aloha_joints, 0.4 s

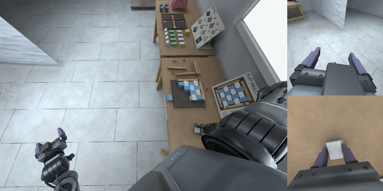R joints -36 76 -68 106 17 -26 -141, -65 -429 30, 0 0 -100, 62 -78 0, 47. L joints -21 25 5 130 10 -50 13, 485 392 356, 86 25 -44, 20 -97 -17, 94. Torso joints 578. Base. Head -36 69. Camera 205 -33 926, 29 -21 -93, -59 -81 0
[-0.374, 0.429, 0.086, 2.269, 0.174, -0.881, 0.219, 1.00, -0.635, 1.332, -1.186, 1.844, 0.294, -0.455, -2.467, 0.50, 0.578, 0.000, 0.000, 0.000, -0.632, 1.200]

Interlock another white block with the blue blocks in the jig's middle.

[-0.374, 0.429, 0.086, 2.269, 0.174, -0.881, 0.219, 1.00, -0.681, 1.486, -1.203, 2.012, 0.352, -0.481, -2.418, 0.39, 0.578, 0.000, 0.000, 0.000, -0.632, 1.200]
